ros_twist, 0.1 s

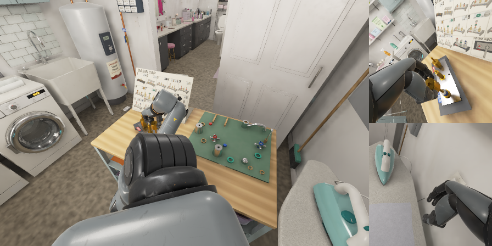R 526 -238 1109, 0 0 -100, 98 18 0, 34, tips 17 21 123, 26 72 125, 6 72 125, -15 72 121. L 48 642 1048, 0 1 -100, 62 -78 -1, 29, tips 17 -25 123, 26 -69 124, 6 -70 124, -14 -42 57. Base. Head 77 43. Camera 68 81 1550, 17 72 -68, 97 -23 0

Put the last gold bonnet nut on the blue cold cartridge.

right_twist: {linear: {x: 0.000, y: 0.000, z: 0.000}, angular: {x: 0.00, y: 0.00, z: 0.00}}
right_gripper: {position: 0.035}
right_thumb: {thumb_x: 0.000, thumb_y: 0.000, thumb_z: 0.000}
right_index: {index_x: 0.000, index_y: 0.000, index_z: 0.000}
right_middle: {middle_x: 0.000, middle_y: 0.000, middle_z: 0.000}
right_ring: {ring_x: 0.000, ring_y: 0.000, ring_z: 0.000}
left_twist: {linear: {x: -0.004, y: -0.003, z: -0.003}, angular: {x: 0.00, y: 0.00, z: 0.00}}
left_gripper: {position: 0.014}
left_thumb: {thumb_x: 0.000, thumb_y: 0.000, thumb_z: 0.000}
left_index: {index_x: 0.000, index_y: 0.000, index_z: 0.000}
left_middle: {middle_x: 0.000, middle_y: 0.000, middle_z: 0.000}
left_ring: {ring_x: 0.000, ring_y: 0.000, ring_z: 0.000}
cmd_vel: {linear: {x: 0.000, y: 0.000}, angular: {z: 0.00}}
head: {pan: 0.00, tilt: 0.00}
